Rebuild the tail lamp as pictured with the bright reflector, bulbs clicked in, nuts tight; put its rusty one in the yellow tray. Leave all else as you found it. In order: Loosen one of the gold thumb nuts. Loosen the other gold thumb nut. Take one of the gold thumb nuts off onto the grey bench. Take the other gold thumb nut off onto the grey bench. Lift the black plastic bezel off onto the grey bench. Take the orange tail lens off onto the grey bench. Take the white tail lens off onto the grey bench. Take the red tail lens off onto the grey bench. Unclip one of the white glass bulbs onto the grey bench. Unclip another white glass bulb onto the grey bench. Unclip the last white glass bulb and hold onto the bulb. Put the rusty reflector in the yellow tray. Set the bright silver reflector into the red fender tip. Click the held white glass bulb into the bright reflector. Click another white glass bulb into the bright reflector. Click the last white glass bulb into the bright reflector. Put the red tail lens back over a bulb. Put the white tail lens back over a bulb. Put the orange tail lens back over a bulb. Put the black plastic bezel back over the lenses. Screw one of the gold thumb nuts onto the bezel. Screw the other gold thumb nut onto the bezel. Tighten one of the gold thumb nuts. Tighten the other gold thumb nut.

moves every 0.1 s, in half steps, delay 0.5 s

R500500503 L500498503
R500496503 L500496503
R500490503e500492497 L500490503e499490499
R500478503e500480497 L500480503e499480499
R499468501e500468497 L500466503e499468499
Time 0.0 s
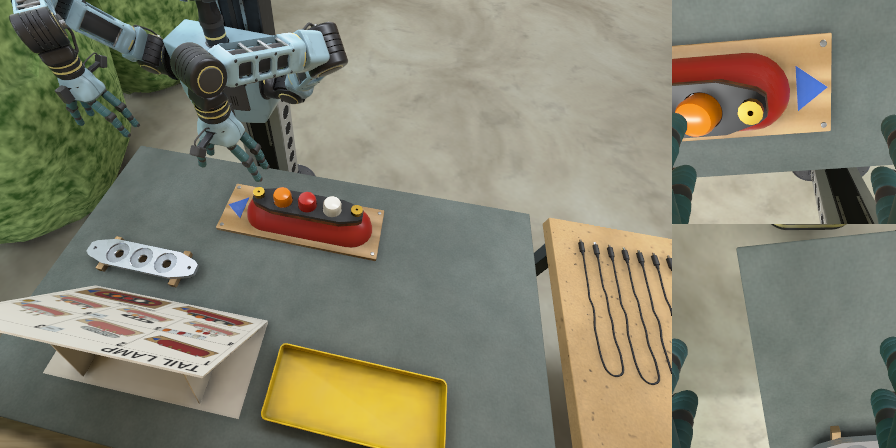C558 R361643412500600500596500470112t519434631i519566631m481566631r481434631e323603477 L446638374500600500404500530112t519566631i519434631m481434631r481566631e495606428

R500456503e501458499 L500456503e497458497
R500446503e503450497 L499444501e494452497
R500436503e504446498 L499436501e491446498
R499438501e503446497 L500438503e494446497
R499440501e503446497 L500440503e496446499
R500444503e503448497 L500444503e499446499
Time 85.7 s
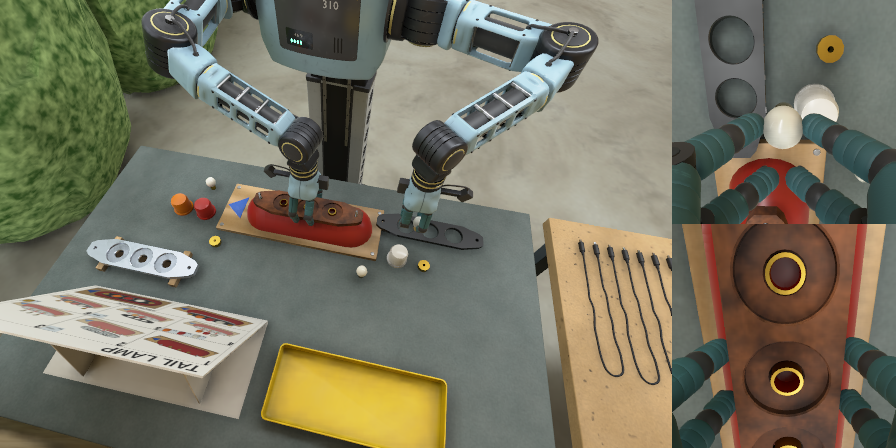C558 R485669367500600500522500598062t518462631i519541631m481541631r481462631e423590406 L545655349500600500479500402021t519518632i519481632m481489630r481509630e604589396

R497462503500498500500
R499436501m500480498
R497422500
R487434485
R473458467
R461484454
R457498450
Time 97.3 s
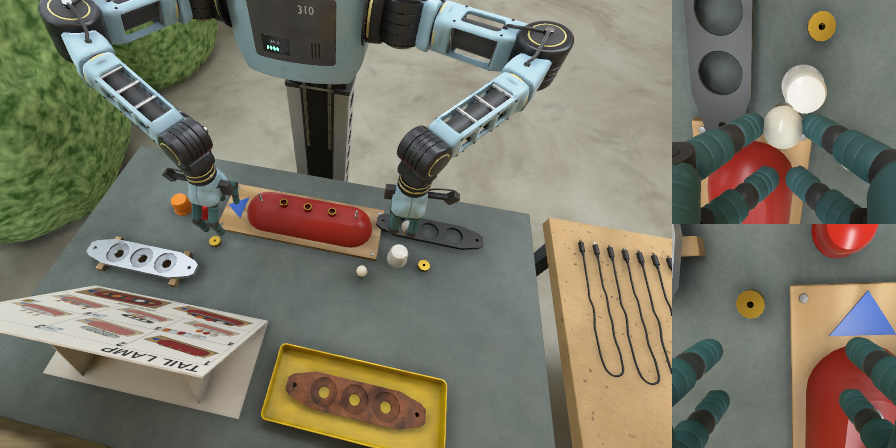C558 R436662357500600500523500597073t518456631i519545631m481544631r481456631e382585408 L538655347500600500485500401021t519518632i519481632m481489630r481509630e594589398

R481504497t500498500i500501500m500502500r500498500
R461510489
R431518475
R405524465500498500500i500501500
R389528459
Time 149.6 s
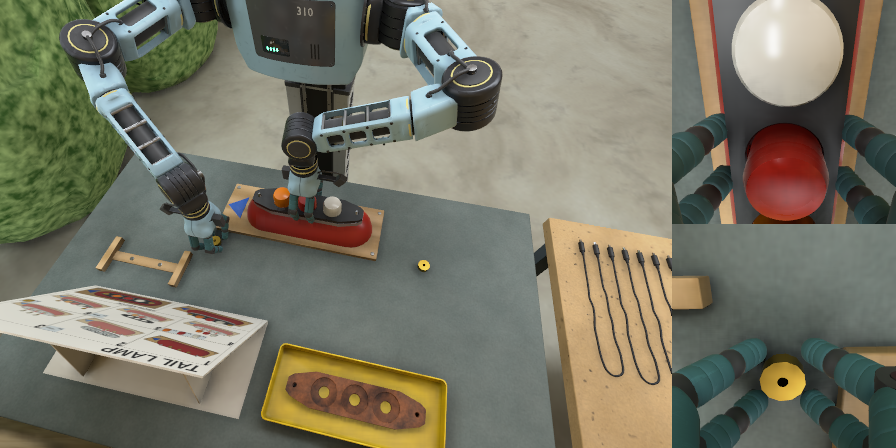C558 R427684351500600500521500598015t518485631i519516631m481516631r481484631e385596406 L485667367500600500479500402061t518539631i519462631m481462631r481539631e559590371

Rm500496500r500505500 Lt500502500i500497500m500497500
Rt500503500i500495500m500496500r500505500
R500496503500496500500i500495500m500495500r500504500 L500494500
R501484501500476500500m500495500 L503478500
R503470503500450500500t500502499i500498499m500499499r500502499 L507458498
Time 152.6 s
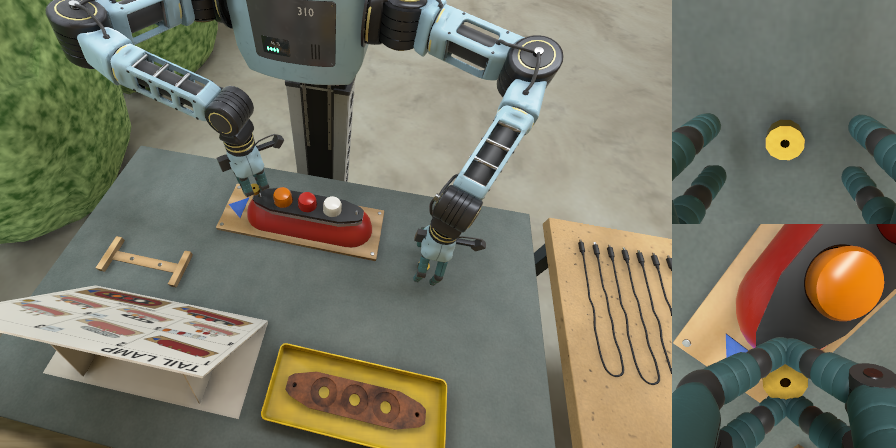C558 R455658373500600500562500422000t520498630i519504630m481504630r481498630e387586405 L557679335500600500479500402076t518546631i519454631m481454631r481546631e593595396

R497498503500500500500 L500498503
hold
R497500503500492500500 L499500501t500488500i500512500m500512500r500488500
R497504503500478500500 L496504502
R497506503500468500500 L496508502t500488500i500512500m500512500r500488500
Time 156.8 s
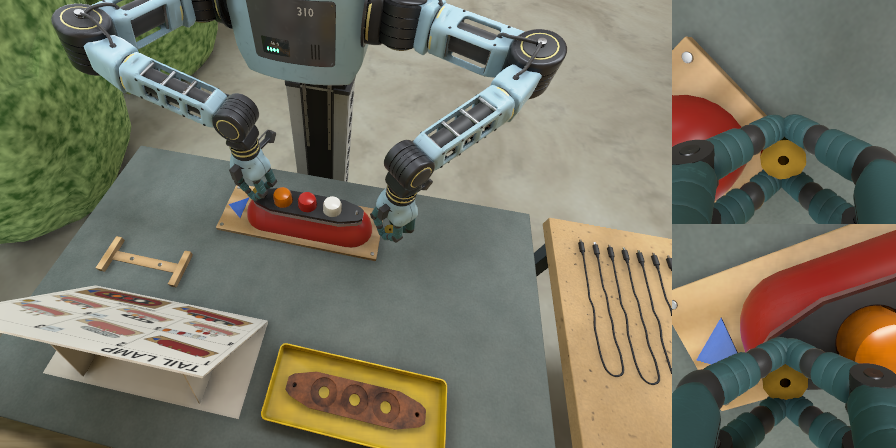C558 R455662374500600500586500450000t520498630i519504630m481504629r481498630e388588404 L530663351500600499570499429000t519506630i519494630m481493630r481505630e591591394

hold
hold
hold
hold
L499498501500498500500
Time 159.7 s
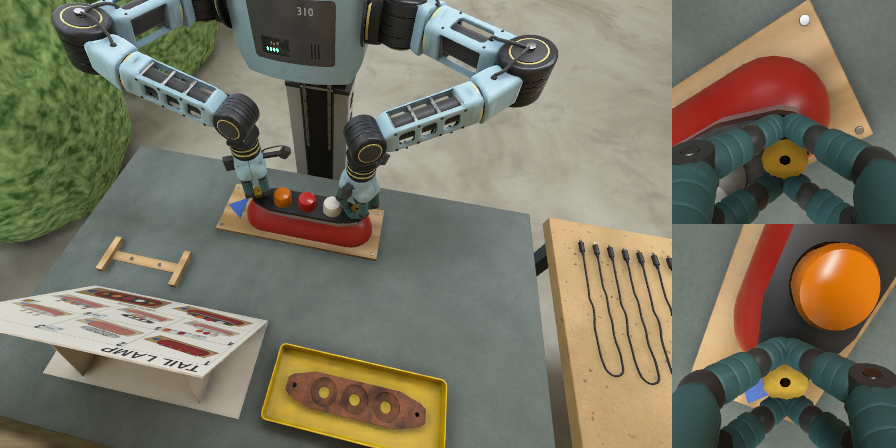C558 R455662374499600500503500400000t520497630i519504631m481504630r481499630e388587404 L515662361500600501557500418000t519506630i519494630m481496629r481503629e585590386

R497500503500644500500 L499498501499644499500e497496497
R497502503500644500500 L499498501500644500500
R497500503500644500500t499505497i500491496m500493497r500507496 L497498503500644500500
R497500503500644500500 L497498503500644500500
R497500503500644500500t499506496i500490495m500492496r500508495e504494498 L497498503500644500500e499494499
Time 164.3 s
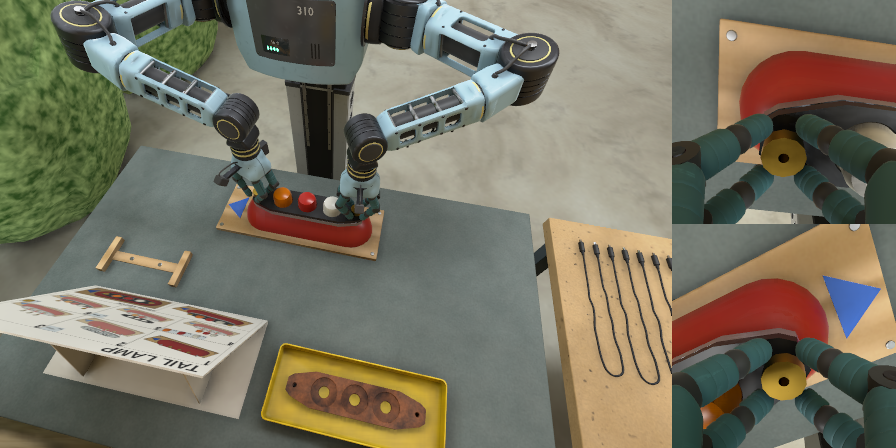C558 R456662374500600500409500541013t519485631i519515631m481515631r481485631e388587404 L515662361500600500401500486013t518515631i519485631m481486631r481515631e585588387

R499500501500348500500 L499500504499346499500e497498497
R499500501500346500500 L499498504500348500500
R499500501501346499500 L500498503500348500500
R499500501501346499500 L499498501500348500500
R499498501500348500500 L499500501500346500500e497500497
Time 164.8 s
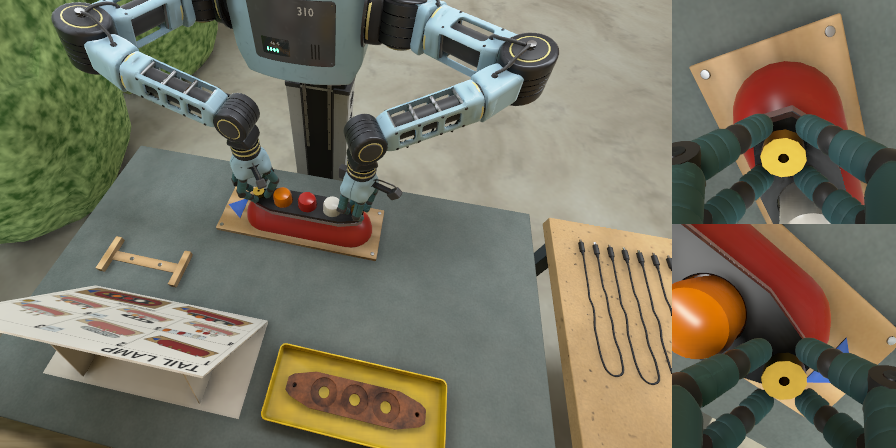C558 R455662374500600500423500437013t519485631i519515631m481515631r481485631e388587404 L515662361500600500469500405013t518515631i519485631m481486631r481515631e585589387

R499498501500348500500 L499500501500346500500
R500498503500352500500 L500498503500352500500
R500500503500392500500 L500498503500392500500
R500500503500440500500 L500498503500440500500
hold
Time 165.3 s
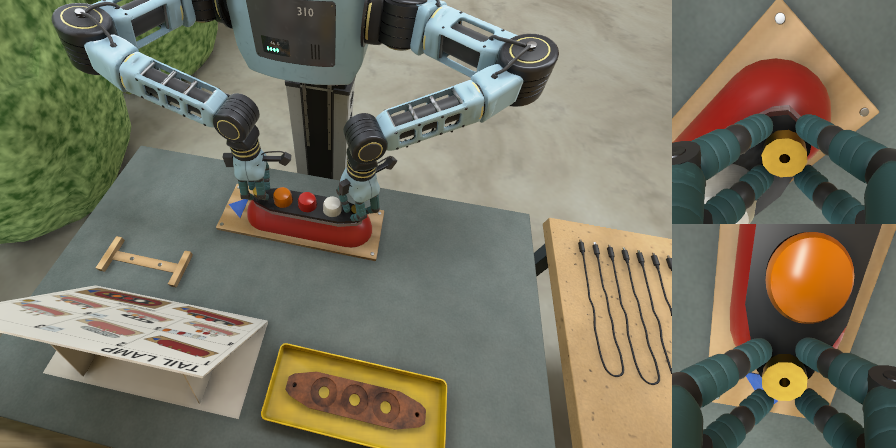C558 R455662374500600500523500403013t519485631i519515631m481515631r481485631e388588404 L515662361500600500571500430013t518515631i519485631m481486631r481515631e585590387

hold
hold
hold
Rt500505500i500495500m500495500r500505500 Lt500495500i500505500m500505500r500495500
R499500501499502499500 L499500501500502500500
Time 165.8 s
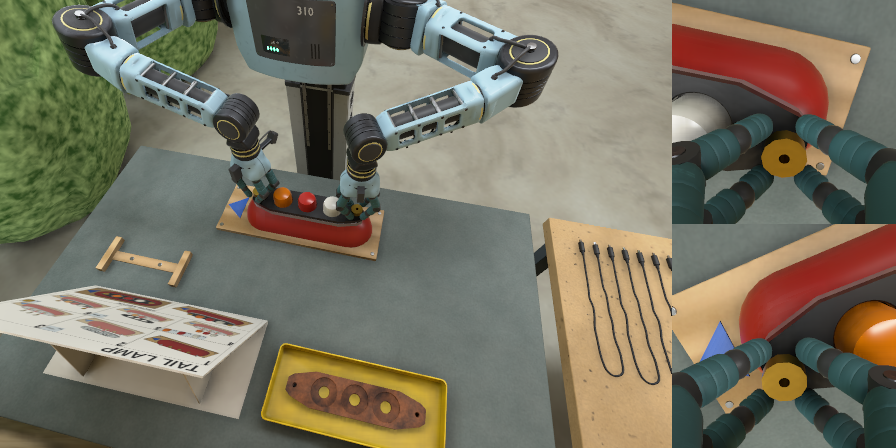C558 R455662374500600500586500448013t519485631i519515631m481515631r481485631e388589404 L515662361500600500600500502013t518515631i519485631m481486631r481515631e585590387

R499500501499504499500i500495500m500495500r500505500 L499500501500504500500t500495500i500505500m500505500r500495500
R497500503500508500500t500505500i500495500m500495500r500505500 L497500503500508500500t500495500i500505500m500505500r500495500
R499498504500518500500t500505500i500495500m500495500r500505500 L497498503500518500500t500499500i500505500m500505500r500495500
R500498503500534500500t500505500i500495500m500494500r500505500 L499498501500534500500i500502499m500502499r500498499
R500498503500572500500t500501499i500497498m500496498r500503498e504494498 L500500503500572500500t500496498i500506497m500506497r500493497
R499500501500610500500t500503498i500493496m500492496r500507496 L500500503500610500500t500492496i500511494m500511494r500488493e499494499
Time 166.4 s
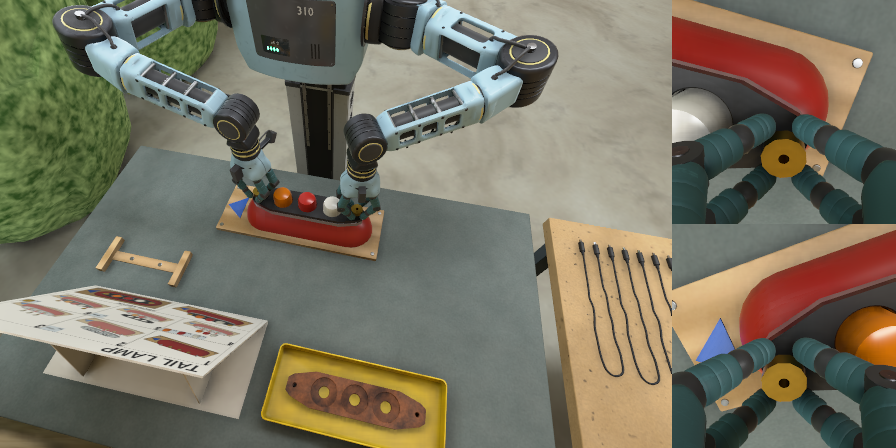C558 R456662374500600500586500449006t519489631i519511631m481511631r481489631e387589404 L515662361500600500600500503005t518511631i519489631m481489631r481511631e585590387

R499500501500636500500t500509496i500486493m500485493r500514493 L500500503500636500500t500491496i500514493m500513494r500486493
R499498501500646500500t500511495i500484493m500483492r500516493 L500498503500646500500t500492497i500513494m500512494r500487494
R499498504500650500500 L497496503500650500500
R499498504500650500500 L499496504500650500500m500510495e497494497
R499498504500652500500i500486493 L499496501499652501500r500489495
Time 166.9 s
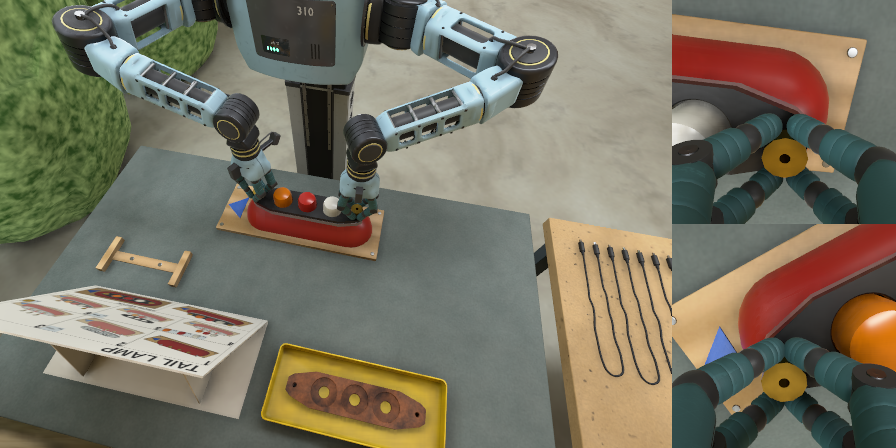C558 R456662374500600500569500427000t519493631i519507631m481508632r481493631e388588404 L515662361500600500597500476000t519508631i519493631m481493630r481508631e585590387

R497498503499652499500 L499496501499652501500i500511495
R499498501497652500500e504496498 L499498501499652501500t499495498
R499498501500650500500 L500498503500650500500
R500498503500650500500 L499498501500650500500e497494497
R499498504500652500500 L499498501500652500500
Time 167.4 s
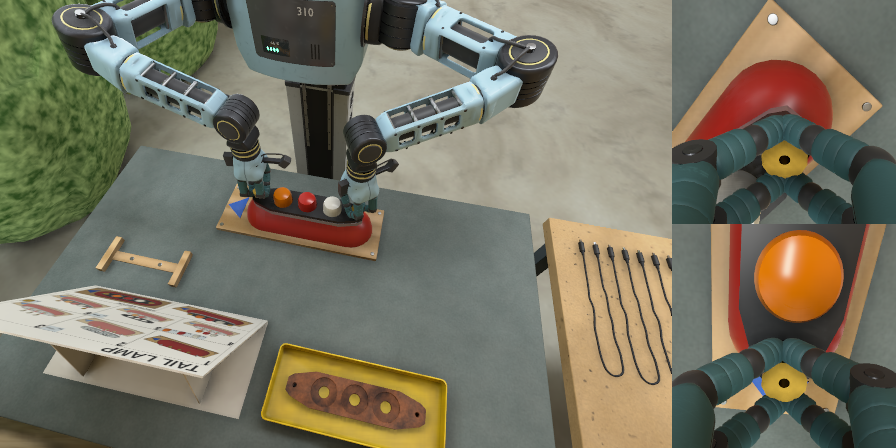C558 R456662374500600501471500404000t519494631i519505631m481506631r481495631e388588404 L515663361500600501527500404000t519503629i519496629m481497629r481504629e585589386

R499498504500652500500e504496498 L499498501499652501500
R497498503500652500500 L497498503499652501500
R500498503500650500500 L497498503500652500500
R500498503500650500500 L497498503500652500500e497494497
R499498504500652500500e504494498 L497498503500652500500
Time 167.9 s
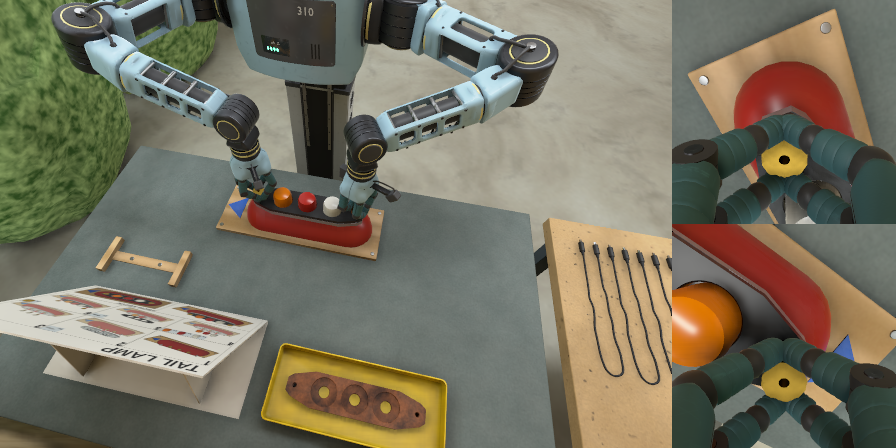C558 R456662374500600500402500483000t519494631i519505631m481506631r481495631e388587404 L515663361500600500426500432000t519503629i519496630m481497629r481503629e584589386

R497498503500652500500 L497498503500652500500
R499498504500652500500 L499498501500650500500
R497498503500652500500 L499498501500650500500
R497498503500652500500e504496498 L497498503500650500500
R499500501500650500500 L497498503500652500500
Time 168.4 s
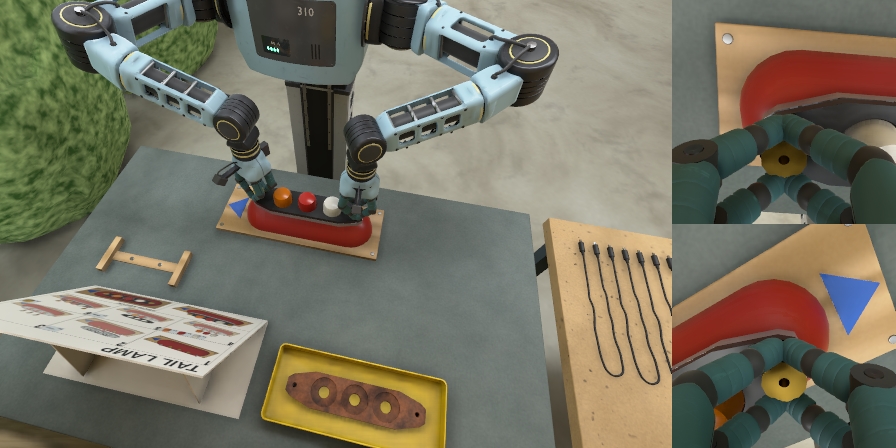C558 R456662374500600500440500580000t519494631i519505631m481506631r481495631e388587404 L515663361500600500407500535000t519503629i519496630m481497629r481503629e584588386

R499500501500650500500 L497498503500652500500e499494499
R499498504500650500500 L497498503501652499500
R499498504500652500500e504494498 L497498503501652499500
R497498503500644500500 L497498503501644499500
R497498503500602500500 L499498504500602500500
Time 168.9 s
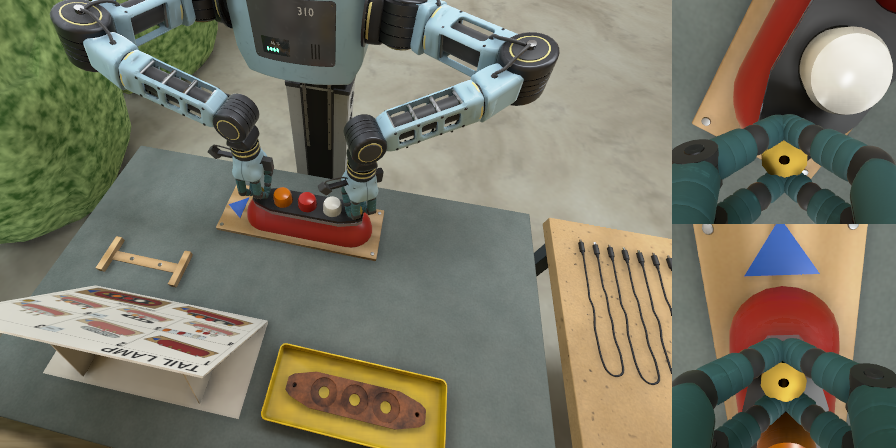C558 R456662374500600500544500590000t519494631i519505631m481506631r481495631e388586404 L515663361500600500489501599000t519503629i519496630m481497629r481503629e584589386

R499498504500556500500 L499498504500556500500
hold
Rt500507497i500490495m500489495r500510495
hold
hold
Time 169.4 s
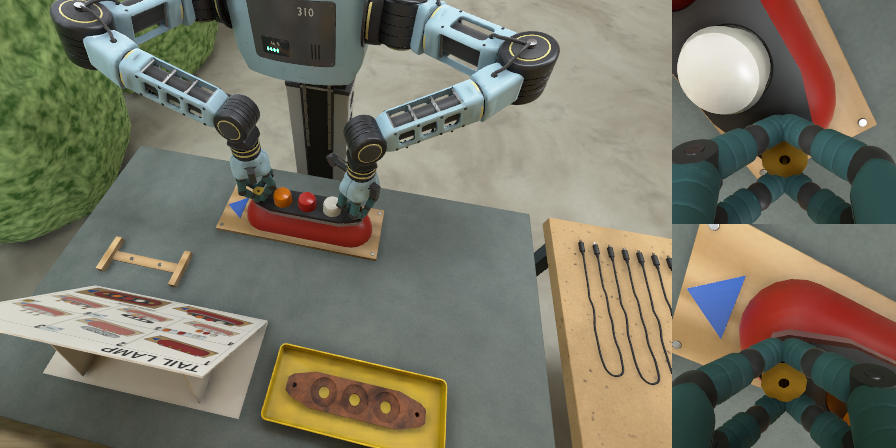C558 R455663374500600500600500505000t519494631i519505631m481506631r481495631e389585404 L515663361500600500582500557000t519503629i519496630m481498629r481504630e584588386

R497498503499490499500t500503499i500496498m500494497r500504498 L499496504500490500500t499496498i500509495m500508496r500491495
R497498503499474499500t500499500i500501500m500500499r500498500 L499494504500474500500t499502500i500501498m500500499r500499498
R497496503500434500500t500492500i500509500m500508500r500491500 L499494504500434500500t499509501i500492501m500491501r500508501
R500498503500394500500 L499496504499394499500t500511502i500489502m500489502r500511502e497496497
R500498503500364500500i500508500m500507500r500492500 L499496504499364499500t500510502i500488502m500489502r500512502
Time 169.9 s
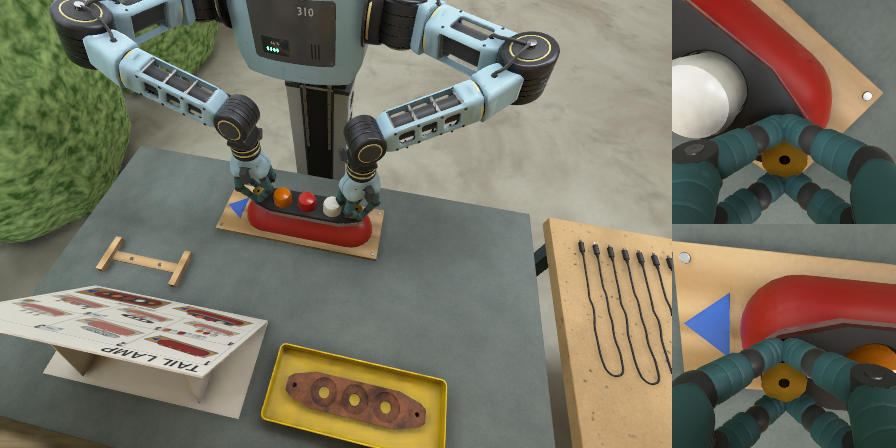C558 R455663374499600500599501490000t519494631i519505631m481507631r481495631e389584404 L515663361500600500590500544000t519503629i519496630m481498629r481504630e584588386

R499500501500352500500i500504500m500505500r500496500 L497498503500352500500t500506501i500490502m500491502r500510502
R499500501500348500500m500502500 L499498501500348500500t500502500i500495501m500496501r500505501
R499500501500348500500m500500499e500500500 L500500500500348500500i500499500m500499500r500501500e500500500
R499498501500348500500m500499500 L499500501500348500500t500499500i500502500m500502500r500499500
R497498503500346500500 L499498501499348499500r500498500
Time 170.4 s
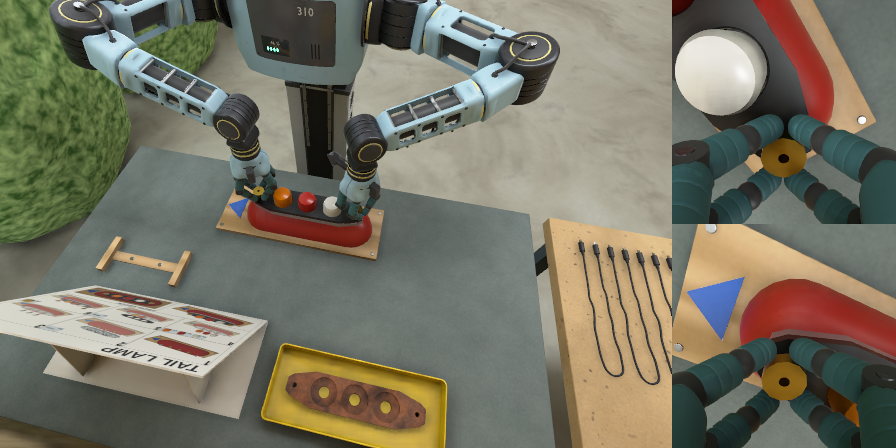C558 R456662374500600500591500541011t519486631i519513631m481513631r481487631e388585404 L515662361500600500556500583009t519513631i519488631m481488631r481512631e584588386

R497498503500346500500 L499498504499348499500
R497500503499348499500 L500498503499346499500e499496499
R500500503499348499500 L500498503497346500500
R500498503499348499500 L499498501497346500500
R500498503499346501500 L500500503500348500500
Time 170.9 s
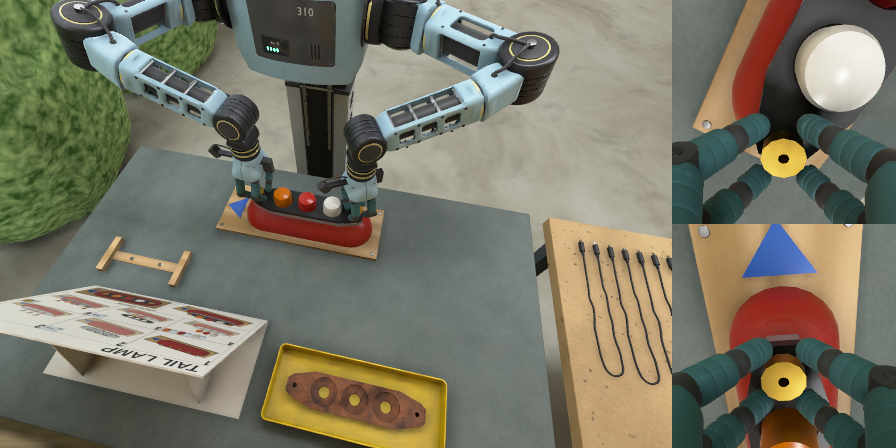C558 R456662374500600500505500600013t519486631i519515631m481515631r481485631e388586404 L515662361500600500451500587014t519515631i519485631m481485632r481516631e584588386

R500498503500346500500 L499500501500348500500
R499500501500346500500e501500499 L499498501500348500500e494500497
R499500501500348500500 L499498501500348500500
R499500501499348499500 L499498504500348500500
R500498503499348499500 L499498504500346500500
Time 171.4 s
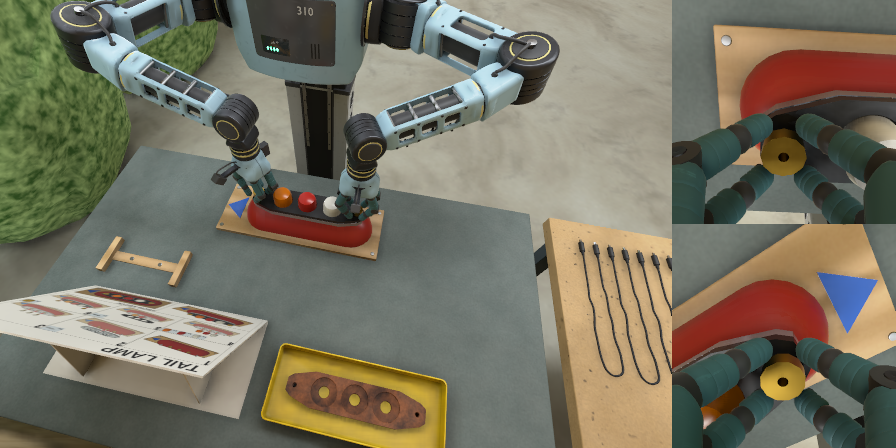C558 R455662374500600500413500549013t519486631i519515631m481515631r481485631e388587404 L515662361500600500400500495013t519515631i519485631m481486632r481514631e585589387

R497498503500348500500 L500500503500346500500e494498497
R497498503500346500500e500500500 L499500501500346500500
R499500501500346500500 L499498501500348500500
R499500501500346500500 L499498501501348499500
R500500503500348500500 L500500503501348499500
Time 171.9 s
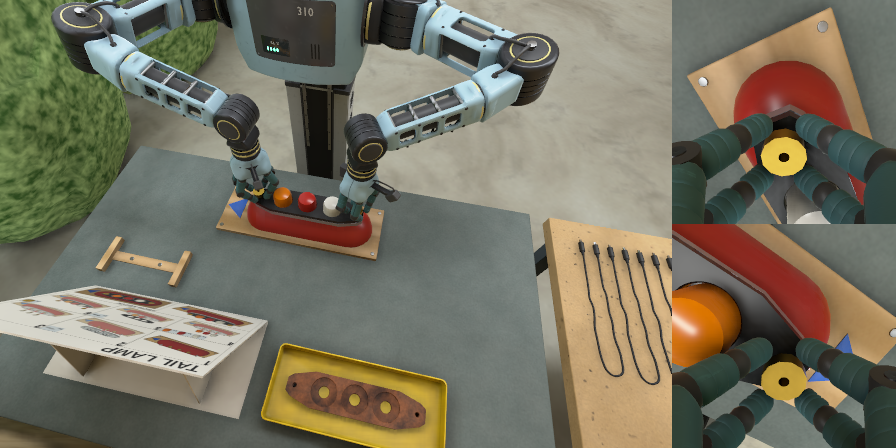C558 R456662374500600500418500443013t519486631i519515631m481515631r481485631e388587404 L515662361500600500460500408013t519515631i519485631m481486632r481514631e585589387

R499498501500348500500 L499500501500346500500
R499498501500348500500 L499498501499346499500
R499500501500354500500 L500498503500356500500
R500500503500396500500 L500498503500398500500
R500500503500444500500 L500498503500444500500
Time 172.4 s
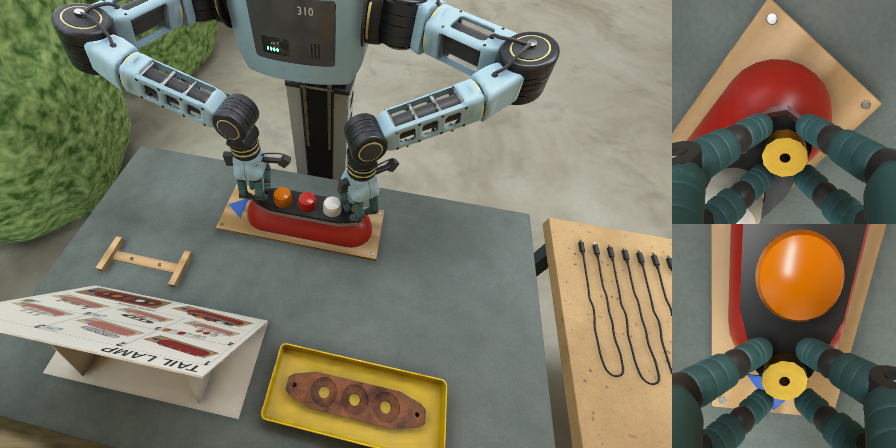C558 R455662374500600500515500401013t519486631i519515631m481515631r481485631e388588404 L515662361500600500564500423013t519515631i519485631m481486632r481514631e585589387

hold
R500498503500494500500
hold
hold
hold
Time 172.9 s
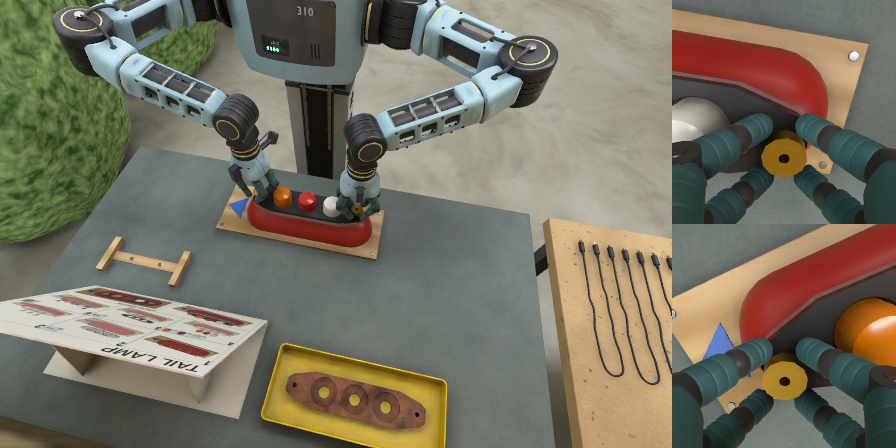C558 R455662374500600500585500448013t519486631i519515631m481515631r481485631e387589404 L515662361500600500600500501013t519515631i519485631m481486632r481514631e585590387

R497502503500502500500t500504500i500495500m500495500r500505500 L499500501t500494500i500506500m500506500r500494500
Re504494498 L499502501500502500500
R499502501500504500500t500504500m500495500r500505500 L497502503500504500500t500494500i500506500m500506500r500494500e497496497
R499500501500508500500t500504500i500495500m500499500r500505500 L497500503500508500500t500494500i500506500m500506500r500494500e497492497
R499500501500518500500t500504500i500495500r500505500 L497498503500518500500t500498499i500503499m500503499r500497499
R497498503500534500500t500504500i500495500r500505500 L499498501500534500500t500496497i500507496m500508496r500492496
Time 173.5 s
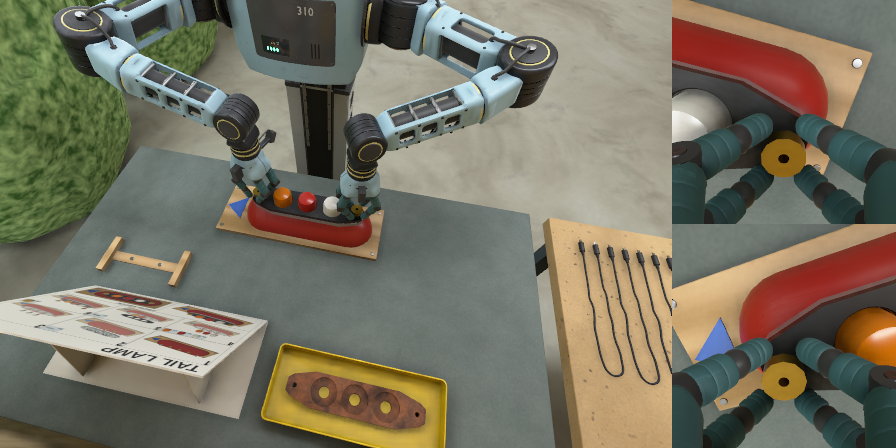C558 R456662374500600500587500450012t519486631i519515631m481514631r481486631e388589404 L515662361500600500600500503011t519514631i519486632m481486632r481514631e585590387

R497498503499572499500t500505500i500499500r500501500 L500498503500572500500t500494496i500510494m500511494r500489494
R499498501499610499500t500502499i500495498m500494498r500505498 L500498503500610500500t500493497i500510495
R499500501500636500500t500506497i500489495m500487495r500511495 L499498504500636500500t500493498i500511495m500512495r500488495
R499500501500646500500t500509495i500484492m500482492r500515492e504496498 L499498504500646500500t500494498i500511495m500511495r500489495e496494496
R499500501500650500500m500485493 L500498503500650500500t499494497i500511494r500488494
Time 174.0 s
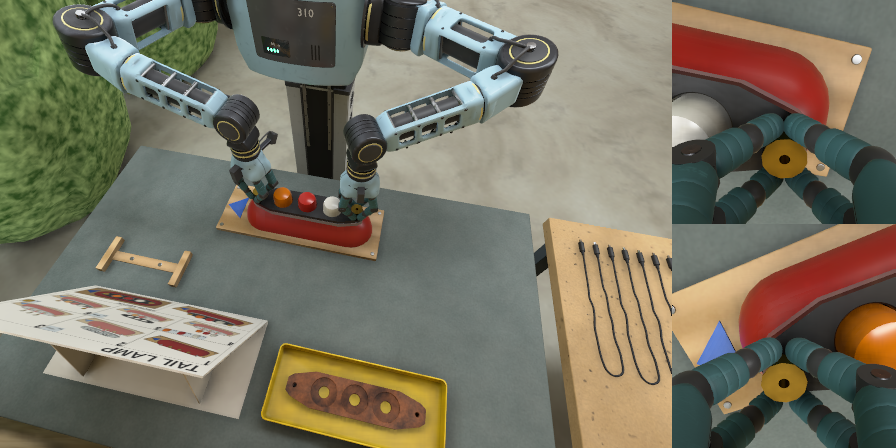C558 R455663374500600500581500442000t519492631i519508631m481511631r481492631e388588404 L515663361500600500600500494000t519507631i519493631m481493631r481508631e585590387

R499498501500650500500r500514493 L500498503500650500500i500511495m500511494r500488494
R499498504500652500500t499509496 L499498501500650500500
R499498504500652500500 L499498501500652500500e497496497
R497498503500652500500 L499498501499652501500
R497498503500652500500e504494498 L499498501499652501500
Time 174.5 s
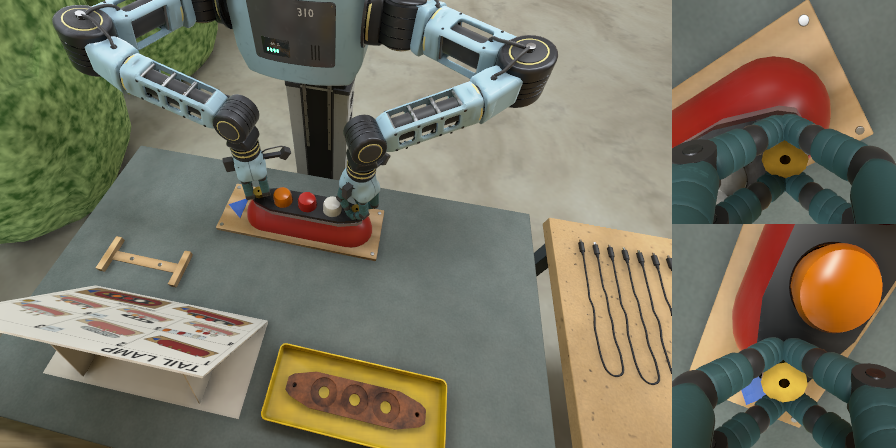C558 R455663374500600500504500400000t519494630i519505631m481507630r481495630e388588404 L515663361500600500556500417000t519503629i519496629m481498629r481505630e585589386

R499498501500652500500 L497498503499650501500
R499498501499652501500 L497498503500650500500
R497498503500650500500 L497498503500652500500e497496497
R497498503500650500500 L497498503500652500500
R497498503500652500500 L497498503500652500500
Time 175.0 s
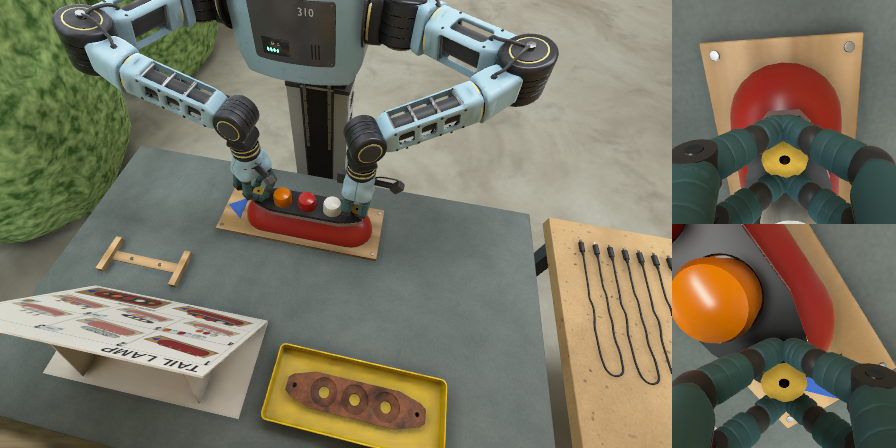C558 R455663374500600500413500451000t519494630i519505631m481507630r481495630e388588404 L515663361500600500451500413000t519502629i519496629m481498629r481504630e585589387

R499498504500652500500 L497498503500652500500
R499498504500652500500e504494498 L497498503500652500500e499496499
R497498503500652500500 L497498503500650500500
R497498503500652500500 L497498503500650500500
R497498503500652500500 L497498503501650501500e499496499
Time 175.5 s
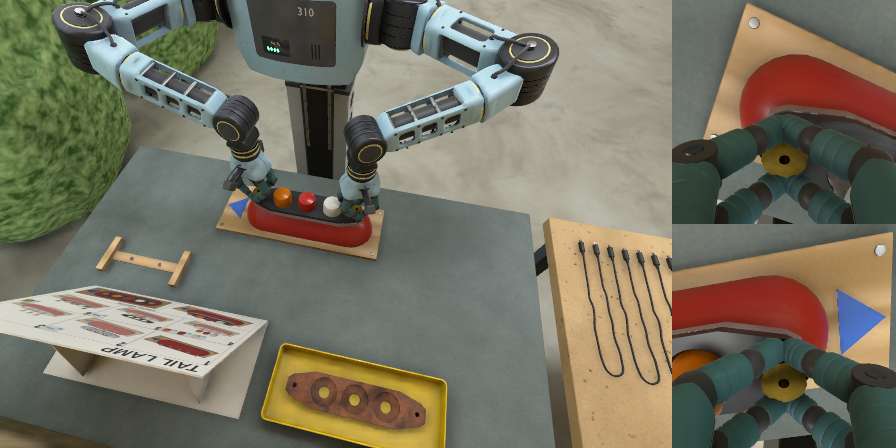C558 R455663374500600500417500556000t519494630i519505630m481507630r481495630e388587404 L515663361500600500400500503000t519502629i519496629m481498629r481504630e584589386

R497498503500650500500 L497498503501652501500
R497498503500650500500 L497498503500652500500
R499498504500652500500e504494498 L499498504500652500500
R499498504500652500500 L499498504500652500500
R497498503500652500500 L499498504500652500500e494494497
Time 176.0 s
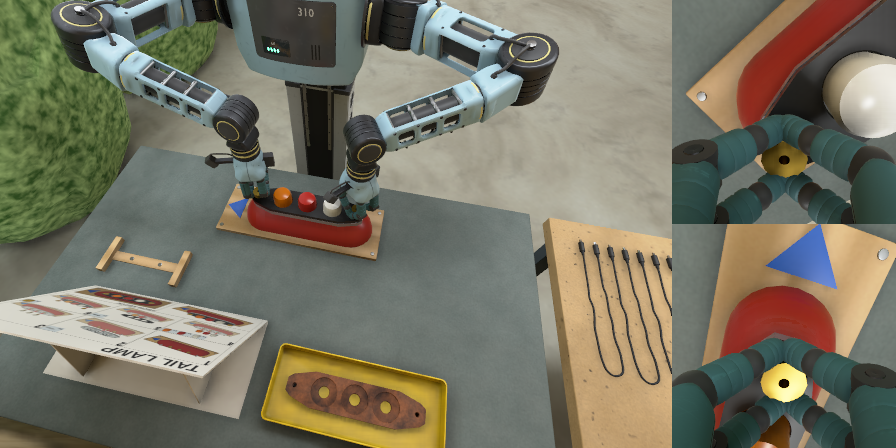C558 R455663374500600500512500599000t519494630i519505630m481507630r481495630e388587404 L515663361500600500457500590000t519502629i519496630m481498629r481504630e584588386

R497498503500644500500 L499498504500642500500i500511494
R497498503500602500500 L499496504500602500500
R499498501500556500500 L499498504500556500500
hold
Rt500507497i500488495m500488495r500511495
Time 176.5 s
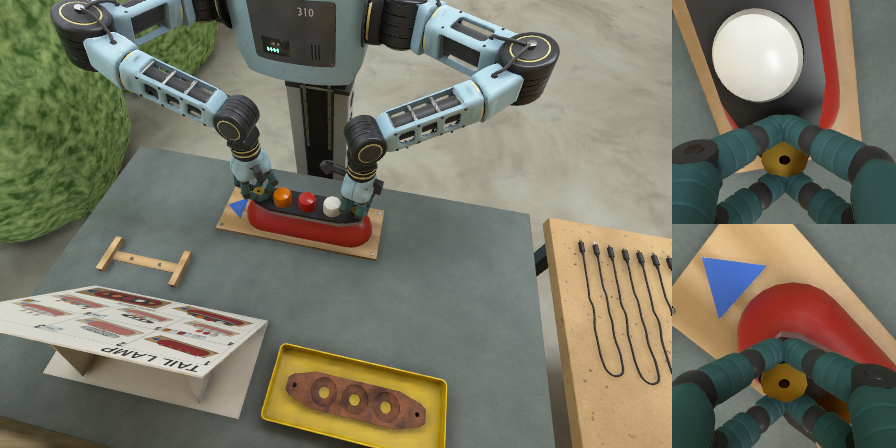C558 R455663374500600500594500534000t519494630i519505630m481507630r481496630e388586404 L515663361500600500561500579000t519502629i519496630m481498629r481504630e584588386

Ri500488494
Rm500487494r500512494
R499498504500494500500t500503499i500495498m500494498r500504498 L499496504501494499500t499496498i500509495m500508495r500490495
R499496504500486500500t500499500i500501500m500501500r500498500 L499494504501484499500t499503501i500501499m500500499r500498499
R499494504500456500500t499492500i500509500m500507500r500490500 L497494503500456500500t499510502i500492501m500491501r500507501
